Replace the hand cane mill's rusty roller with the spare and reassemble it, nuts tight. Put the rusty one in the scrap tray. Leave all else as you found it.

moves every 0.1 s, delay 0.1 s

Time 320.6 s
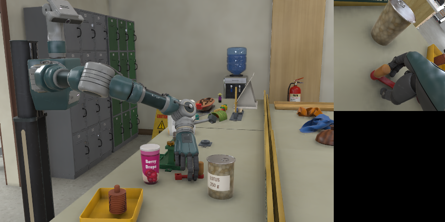C511 R517603502499600501504501400034t515523624i524571625m506571625r490540566l478539559e442523504

hold
R498502501500499500500t501505500i500495500m500494500
R498501500t500511500i500489500m500489500
R498501500500499500500i500488500m500488500
Rt500511500i500492500m500494500
Rt500505500i500495500m500496500
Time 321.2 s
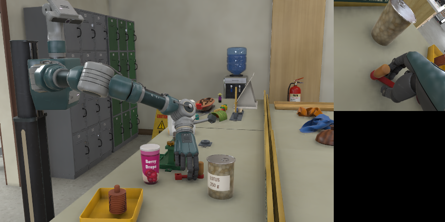C511 R517603502500600501506501400019t515528625i524562625m506562626r490540566l478539559e442523503

Rt500505500m500500499
Rt501505498i499497499m500497499
R498499501t502516494i498493497m500493496r500501498l501500498
R498488501499501501500t503525490i498489496m499488495r500500497
R499473502499502500500t503526489i498488495m499488494l501500497
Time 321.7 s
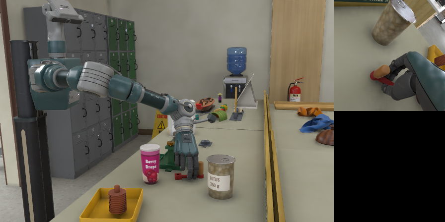C511 R516603502500600501506501400011t515533624i524558625m506559625r490540566l478539559e442523503

R499458509500505500500i498487495r500500497
R498450517500508500500t503526489i497486494m500487494r500500497l501500498e503478506
R498450527500510500500l500500498
R498455535500510500500t502525490r500500497l500500498
R498461541500510500500l500500498
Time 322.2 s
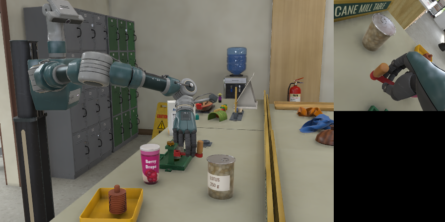C511 R516583508499600501495501400009t515534624i524558625m507558625r490540561l479540555e442514504

R498465545500509500500t502524490i498487495m498488494r500501497l500501498
R497471547500509500500t502523491i498488496l500501498e516481528
R497478546500509500500t502522492i498489496m498489495r500501498l500501498e515476532
R497492537500508500500r500501498e513483529
R498507524500506500500t502521492l500501499e510497519
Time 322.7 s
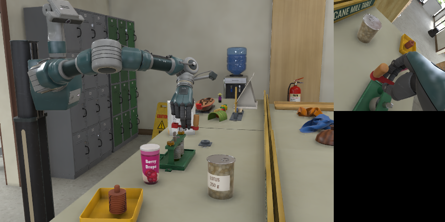C511 R515566532500600501477501403009t515534624i524558625m506558625r490541558l478541552e450504517

R499509511t502520493i498489496m500490496r499501499l500501499
Rt502519493i498490496r499501499
Rr499502499
hold
R499499501t501518493m499491495
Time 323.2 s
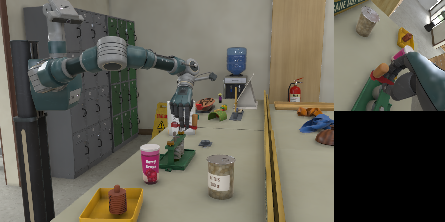C511 R515569538499600501472501404009t515534624i523558625m506558625r490542556l478542551e452503522

R498503500497499497500
R497507499494499495500t501519493m500490495
R497507499495499496500t502522492i498489496m500490495
R499504500t502525490i498488495m500489494
R500503500
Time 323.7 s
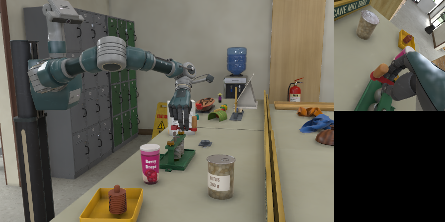C511 R514571537504600495473497404009t515533624i523558625m506558624r489543556l478542551e452503522

R500503500
R500502500
R500501500
R500501501
R500501503
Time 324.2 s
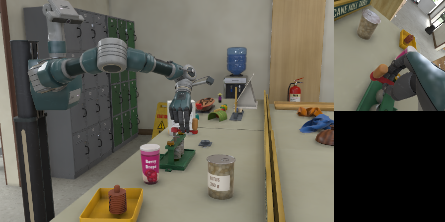C511 R515573537504600495473496404009t514534624i523558625m507558624r489543556l478542551e452504522

R498500504
R496500503
R497501501
R498501499
hold
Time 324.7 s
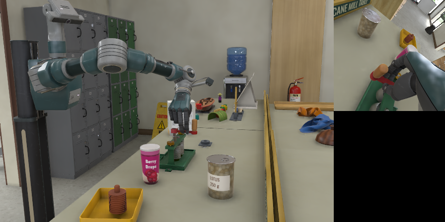C511 R515574537504600495473496404009t514534624i523558625m507558624r489543556l478542551e452505522

hold
hold
hold
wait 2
R498498500
hold
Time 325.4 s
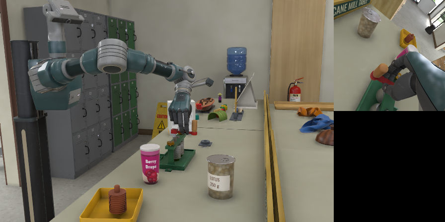C511 R514574537504600495473496404009t515534624i523558625m507557624r489543556l478542551e452505521

hold
R499499501
Rt502526490i498487495m499488495
R499501501
R499503501
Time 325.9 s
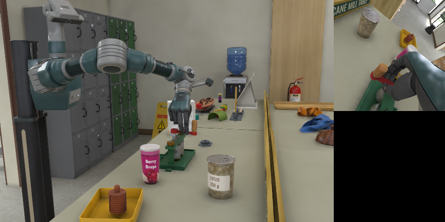C511 R514574537504600495473496404009t515533624i523558625m507557624r489543556l478542551e452505521

R499505501t502525490i498488495m498489495
R499505501t501523491i499489496m498490495
R499504501t501521492i499490496
R499502501m500491496
Rt501520493i498491496
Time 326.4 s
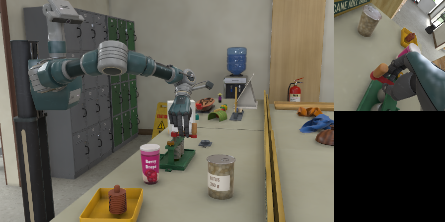C511 R514577537504600495473496404009t515533624i524558625m505557624r489543556l478542551e453507521

hold
Ri498491497
hold
R499500501t501522492i498490496
hold
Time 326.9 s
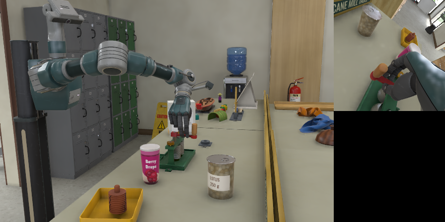C511 R514578537504600495473496404010t515533624i524558625m506557625r489543556l478542551e453507521

R499499501
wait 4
Rt501521493
Rt500518494i499492497m499492496
Rt500508498i500497499m500497499
R499498501t500500499i500501500m500501500
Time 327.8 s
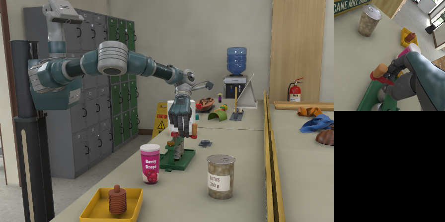C511 R514578537504600495473496404010t515533624i524558625m506558625r489543556l478542551e453507521

R499497501t500499500
Rt500498500i499502500m500502500
R499491501t500498500i500502500m500502500
R499483501t500496500i500504500m500505500
R499472501t500491500i500510500m500511500r500499502l500499501
R499463501t500487500i500515500m500515500r500498506l501498505
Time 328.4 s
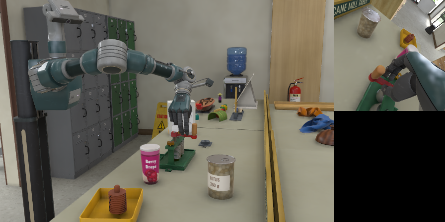C511 R514574537505600495473496404017t515530624i524561625m506561625r489543556l478542551e452505521

R499458501t500487500i500515500m500515500r500498504l500498504e495479503
R499459501r500498507l501498506e494472508
R499465502e495476508
R499473502r500499505l501500504e497486505
R499485501i500501500l501500502
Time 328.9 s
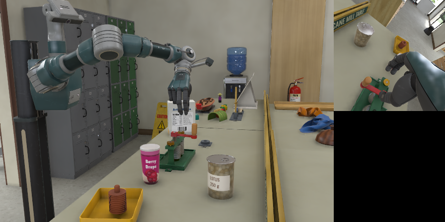C511 R514552537505600495473496404049t514515624i524579625m506579625r490540564l478539558e449492523

hold
R499499501
hold
hold
hold
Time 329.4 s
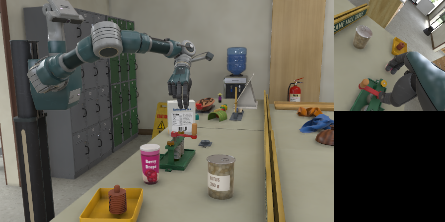C511 R514550537504600495474496404050t514514624i524579625m506579625r490540566l479539559e448492523

hold
hold
hold
hold
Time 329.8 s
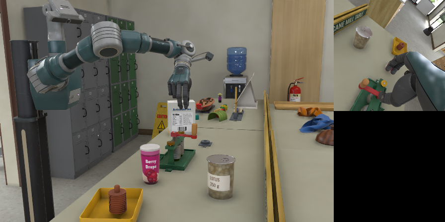C511 R514550537504600495474496404050t514514624i524579625m506579625r490540566l479539559e448492523

hold
R499499501
done
